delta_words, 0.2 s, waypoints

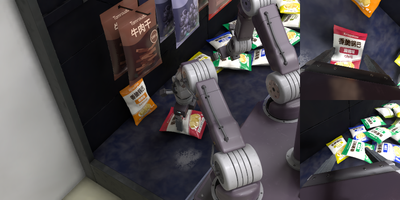R 181 1101 1458, -13 69 71, 95 -11 29, 110. L -24 1200 1195, -4 96 28, 42 -24 88, 110. Camera 1255, -9 67 74, 99 14 0

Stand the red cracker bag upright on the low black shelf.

L left 1 down 14 tipnear 1 tipright 3
